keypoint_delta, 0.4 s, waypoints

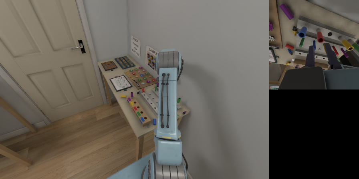R 231 564 712, 1 100 0, 84 -1 -54, 27. Camera 664, 0 66 75, 100 0 0

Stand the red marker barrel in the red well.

R509505502501500502500501501
